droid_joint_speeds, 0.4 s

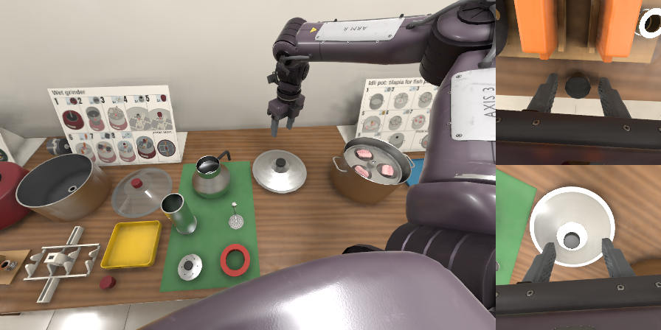R joints 121 41 -132 82 -73 25 -67, 556 -318 183, 0 0 -100, 23 -97 0, 59. L joints 91 69 -122 48 -65 21 54, 421 659 25, 0 0 -100, -34 -94 0, 52. Torso joints 768. Base. Camera 127 -25 623, 58 -22 -79, -36 -93 0

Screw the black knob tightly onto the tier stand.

[0.00, 0.00, 0.00, 0.00, 0.00, 0.00, 0.00, 0.46, -0.01, -0.02, 0.00, -0.02, 0.00, 0.02, -0.01, 0.82, 0.000, 0.000, 0.000, 0.000]
